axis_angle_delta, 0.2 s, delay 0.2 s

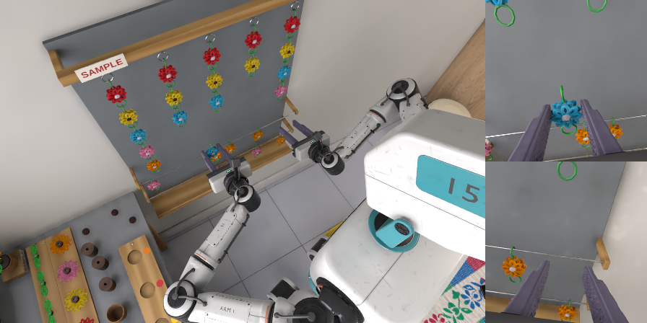R 525 -248 185, 90 -23 -37, -25 -97 0, 52. L 603 62 271, 89 -23 -38, -24 -97 0, 45. Base. Camera 144 354 1190, 34 -33 -88, -69 -73 0

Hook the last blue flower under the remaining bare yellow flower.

right position: -0.3 -1.0 -7.0; rotation: 0.40 0.36 0.84 0.2
left position: -1.7 -6.7 6.9; rotation: -0.80 -0.58 -0.16 0.1; gripper: 4.3
base: 0.0 0.0 0.0
